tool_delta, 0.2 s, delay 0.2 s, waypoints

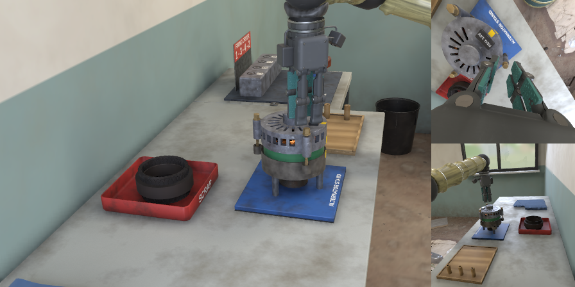R 144 349 889, -1 100 0, 22 0 -98, 28. Camera 1318, -3 41 91, 100 6 0

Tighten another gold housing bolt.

R502504500500501479499
